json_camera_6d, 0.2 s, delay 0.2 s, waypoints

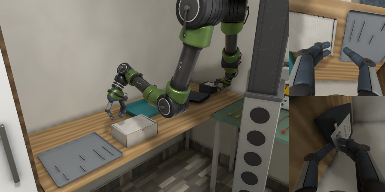R 616 -88 1836, -28 22 93, -21 -96 17, 10, tips 0 -14 146, 12 13 147, -12 14 147. L -146 103 1138, 0 95 31, -75 21 -63, 33, tips 0 25 145, 12 -25 146, -12 -25 146. Base. Camera 653, -3 -94 -35
{"right": {"position": [0.616, -0.088, 1.836], "rotation": [-0.938, 0.145, -0.314, -0.206, -0.964, 0.171], "gripper": 0.010, "thumb": [0.000, -0.014, 0.146], "index": [0.012, 0.013, 0.147], "middle": [-0.012, 0.014, 0.147]}, "left": {"position": [-0.146, 0.103, 1.138], "rotation": [0.664, 0.237, -0.709, -0.747, 0.206, -0.632], "gripper": 0.033, "thumb": [0.000, 0.025, 0.145], "index": [0.012, -0.025, 0.146], "middle": [-0.012, -0.025, 0.146]}, "base": [0.000, 0.000, 0.000]}

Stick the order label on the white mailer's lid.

{"right": {"position": [0.617, -0.088, 1.836], "rotation": [-0.939, 0.148, -0.312, -0.211, -0.961, 0.177], "gripper": 0.000, "thumb": [0.000, -0.005, 0.146], "index": [0.012, 0.006, 0.147], "middle": [-0.012, 0.006, 0.147]}, "left": {"position": [-0.146, 0.104, 1.137], "rotation": [0.658, 0.240, -0.714, -0.753, 0.205, -0.625], "gripper": 0.033, "thumb": [0.000, 0.025, 0.145], "index": [0.012, -0.024, 0.146], "middle": [-0.012, -0.024, 0.146]}, "base": [0.000, 0.000, 0.000]}
